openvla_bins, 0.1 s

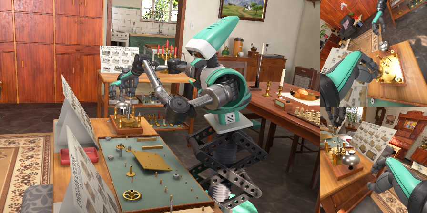R -265 -51 1921, 6 97 -25, -61 -17 -78, 36, tips 15 21 124, 24 72 125, 7 72 126, -10 41 66, -21 40 59. L -151 -64 1608, -7 96 27, 64 25 -72, 2, tips 15 -36 124, 24 -53 126, 6 -54 125, -10 -42 60, -22 -40 54. Base. Camera 595, 8 -96 -27

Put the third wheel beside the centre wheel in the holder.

128 128 128 128 128 128 95 128 128 128 128 128 128 128 128 128 128 128 128 128 128 128 126 124 144 128 128 128 0 128 128 128 128 128 128 128 128 128 128 128 128 128 128 128 128 128 128
